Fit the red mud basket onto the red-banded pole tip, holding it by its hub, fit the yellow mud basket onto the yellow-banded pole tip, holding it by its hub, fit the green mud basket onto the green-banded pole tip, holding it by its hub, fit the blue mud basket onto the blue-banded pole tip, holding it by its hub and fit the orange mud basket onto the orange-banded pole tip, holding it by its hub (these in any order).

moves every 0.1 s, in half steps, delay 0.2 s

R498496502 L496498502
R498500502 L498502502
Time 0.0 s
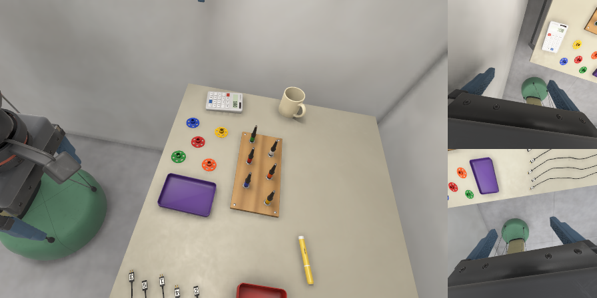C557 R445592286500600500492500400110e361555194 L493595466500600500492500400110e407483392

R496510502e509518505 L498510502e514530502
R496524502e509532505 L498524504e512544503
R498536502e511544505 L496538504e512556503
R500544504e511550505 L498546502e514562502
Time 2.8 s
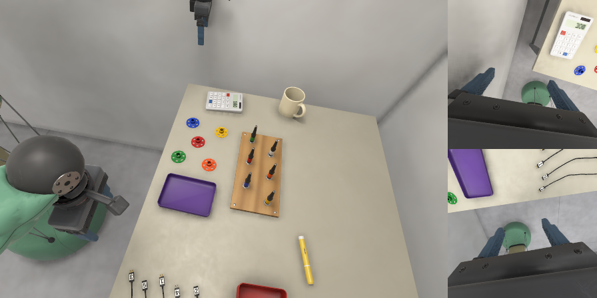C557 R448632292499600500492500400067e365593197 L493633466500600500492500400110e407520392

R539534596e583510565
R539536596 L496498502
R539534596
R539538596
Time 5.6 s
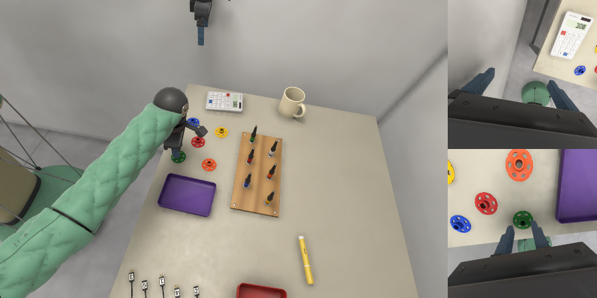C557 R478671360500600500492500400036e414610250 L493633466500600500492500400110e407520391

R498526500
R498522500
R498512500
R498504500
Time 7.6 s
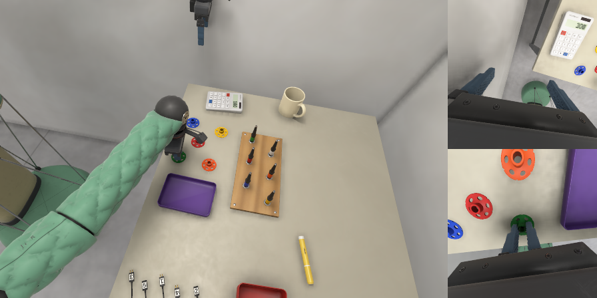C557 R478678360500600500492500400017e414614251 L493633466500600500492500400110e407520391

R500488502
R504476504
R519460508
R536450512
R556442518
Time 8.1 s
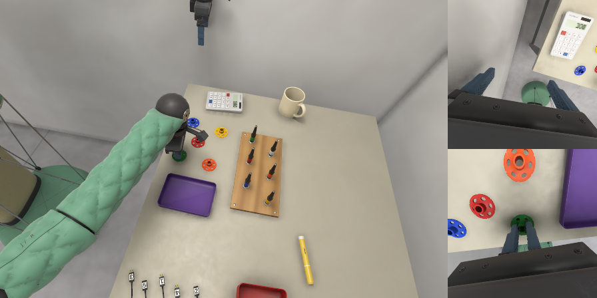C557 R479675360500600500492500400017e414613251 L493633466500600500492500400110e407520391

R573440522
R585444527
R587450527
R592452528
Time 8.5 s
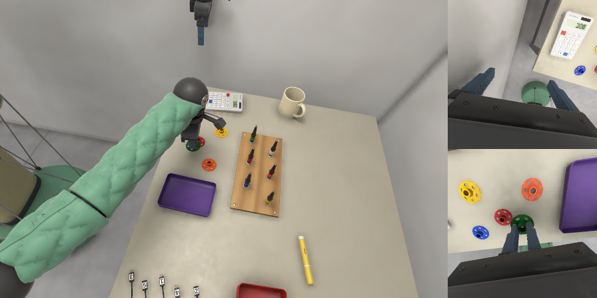C557 R492664364500600500492500400017e419607259 L493633466500600500492500400110e407520391

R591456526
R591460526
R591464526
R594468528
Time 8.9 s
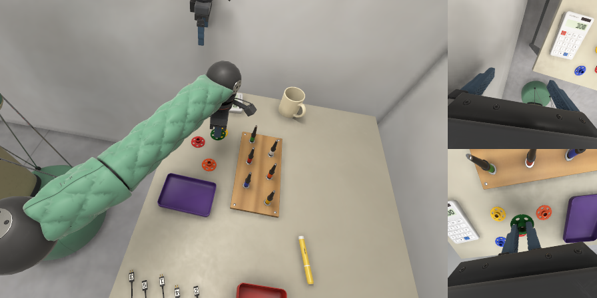C557 R512654370499600500492500400017e425602275 L493633467500600500492500400110e407520391

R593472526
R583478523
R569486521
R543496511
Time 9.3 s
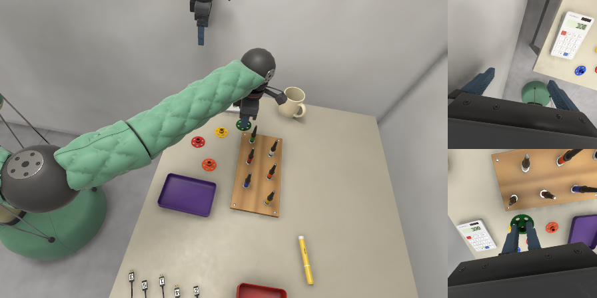C557 R532648376499600500492500400017e429597297 L493633467500600500492500400110e407520391

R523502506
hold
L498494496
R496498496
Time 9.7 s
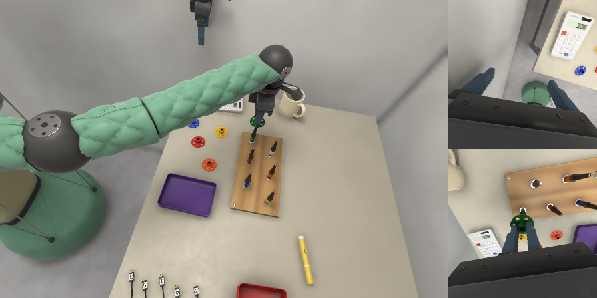C557 R541648378500600500492500400017e430596315 L493633467500600500492500400110e406520391

hold
hold
R496506498
R498518496
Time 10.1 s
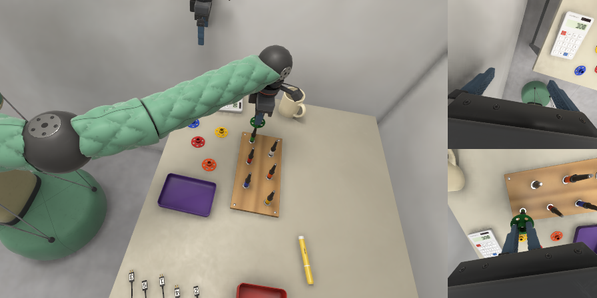C557 R541649378500600500492500400017e430596315 L493633467500600500492500400110e406520391

R498534496
R496544496 L498496498
R494546497
R496542498
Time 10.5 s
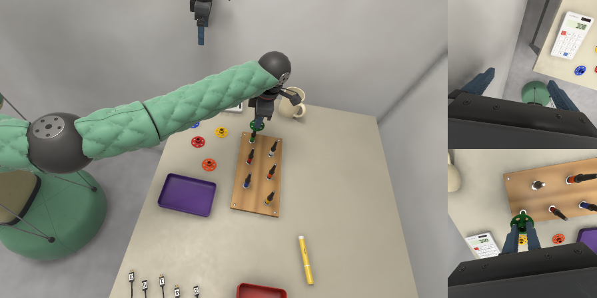C557 R542654378500600500492500400017e430598316 L493633467500600500492500400110e406520391

R496530498
R494522501
R494520501
R496526500 L500498498
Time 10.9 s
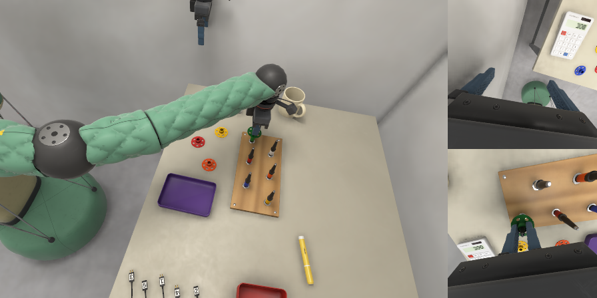C557 R542662378500600500491500400017e430603315 L493633467500600500492500400110e407520391

R496528500
R496528500
R496530500
R496530500
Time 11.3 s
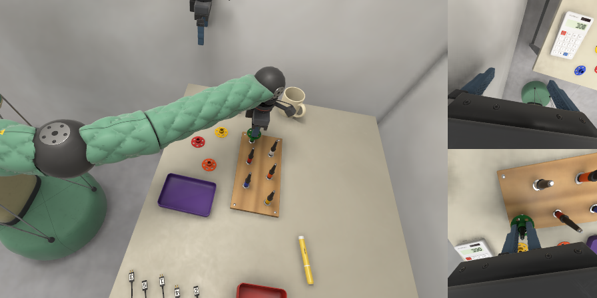C557 R542664378500600500492500400017e430604316 L493633467500600500492500400110e407520391

hold
hold
R496494500
R496488500
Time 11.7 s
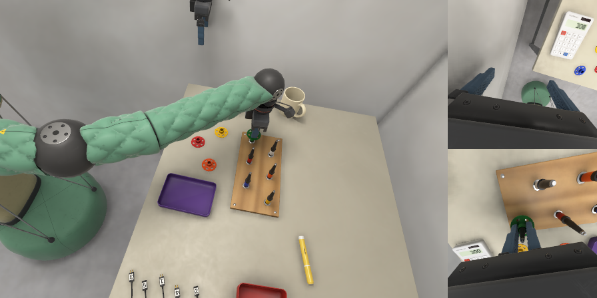C557 R542666378500600500492500400017e430605317 L493633467500600500492500400110e407520391

hold
L492492499
L492492499
hold
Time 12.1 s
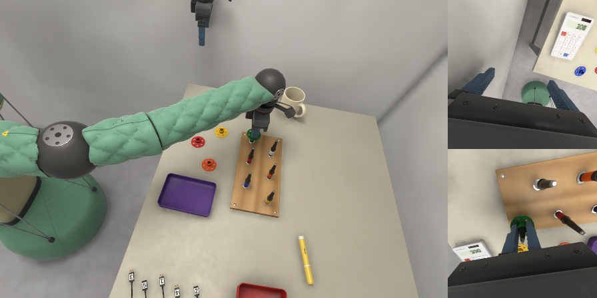C557 R542666378499600499492499400017e430604316 L494633467500600500492500400110e407520391

hold
R496490500
R496492500500500498519
hold
hold
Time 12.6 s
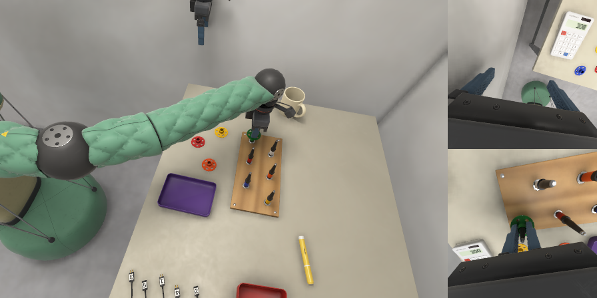C557 R542666378500600499492499400017e430604316 L493633467500600500492500400110e406520391

R496494500502500500500
hold
R494488497
R492474497
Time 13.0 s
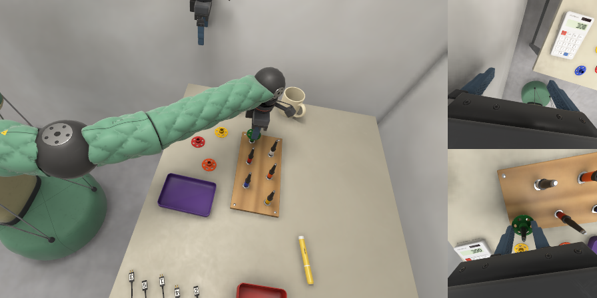C557 R542665378500600500492500400036e430604316 L493633467500600500492500400110e406520391

R480460502
R463454512
R436468523
R411486530
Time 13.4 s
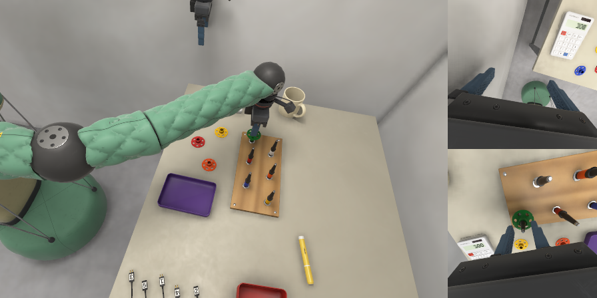C557 R539660379500600500491500400036e430602313 L493633467500600500492500400110e406520391

R399502533
R395510535
R395520537
R397524537
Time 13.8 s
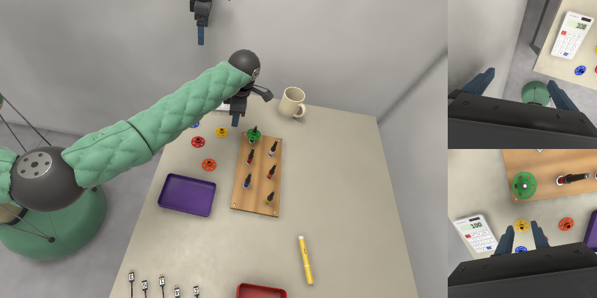C557 R521658386501600500492500400036e429601299 L493633467500600500492500400110e406520391

R397530537
R403532535
R413534530
R430532524
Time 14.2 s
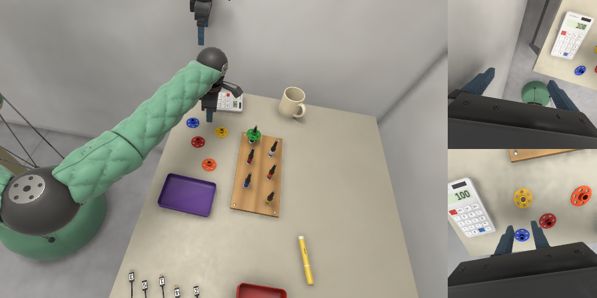C557 R500664393501600500491500400036e428605290 L493633467500600500492500400110e407520391

R453526515
R475518509
R488508503
hold
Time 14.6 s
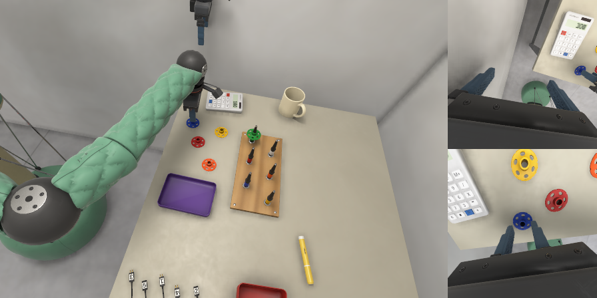C557 R488670398500600500491500400036e427609287 L493633467500600500492500400110e407520391

hold
hold
hold
R498496496
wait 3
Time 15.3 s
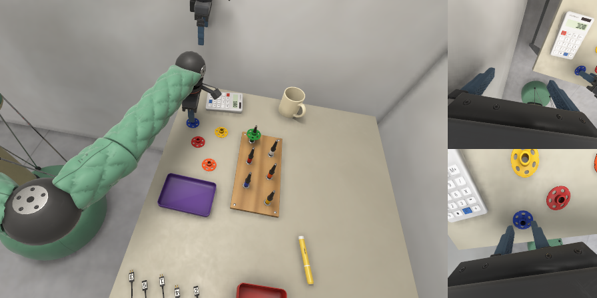C557 R487671398500600500492500400036e427610287 L493633467500600500492500400110e407520391

R498506498
R498514498
R498524498
R498526498
R498520498
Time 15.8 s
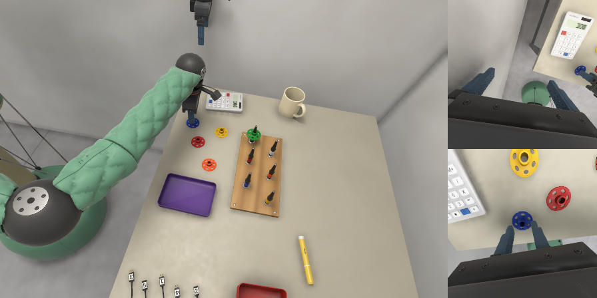C557 R487673398500600500492500400036e427611287 L493633467500600500492500400110e407520391

R498512498
hold
hold
R498496500500500500464
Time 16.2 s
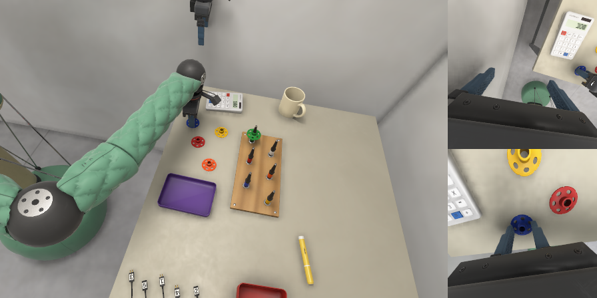C557 R487678398500600500492500400036e427613287 L493633467500600500492500400110e407520391

hold
hold
hold
hold
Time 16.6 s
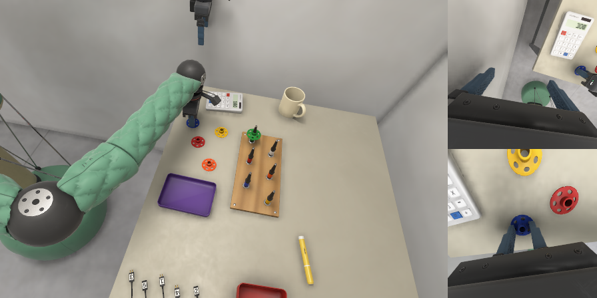C557 R487678398500600500492500400019e427613287 L493633467500600500492500400110e407520391

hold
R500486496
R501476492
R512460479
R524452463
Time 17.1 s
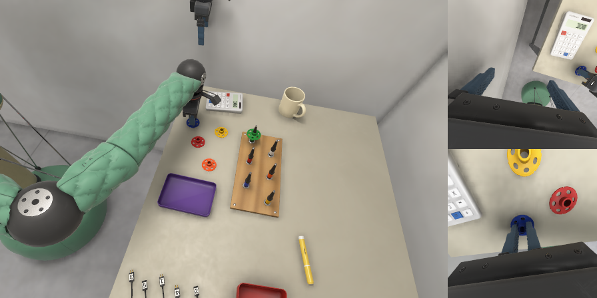C557 R487677397500600500492500400017e427613287 L493633467500600500492500400110e407520391

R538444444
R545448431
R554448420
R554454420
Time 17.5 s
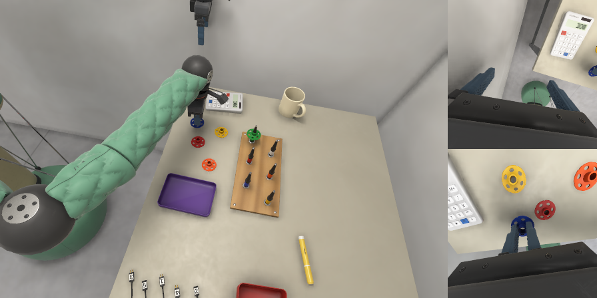C557 R494667389500600500492500400017e426608283 L493633467500600500492500400110e407520391

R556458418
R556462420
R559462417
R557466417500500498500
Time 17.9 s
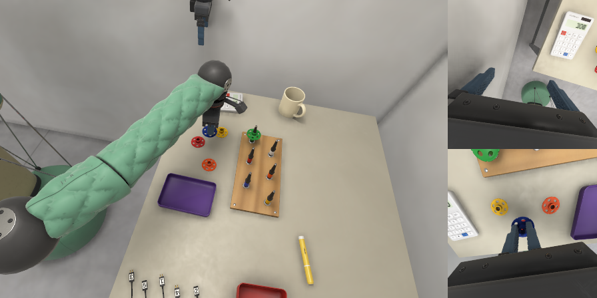C557 R506658372499600500492500400017e425603275 L493633467500600500492500400110e407520391

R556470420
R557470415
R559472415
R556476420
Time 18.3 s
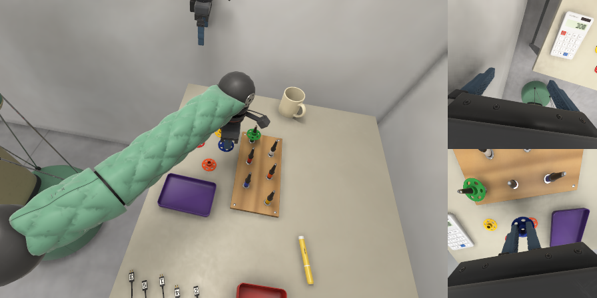C557 R519652354500600500492500400017e423599270 L493633467500600500492500400110e407520391

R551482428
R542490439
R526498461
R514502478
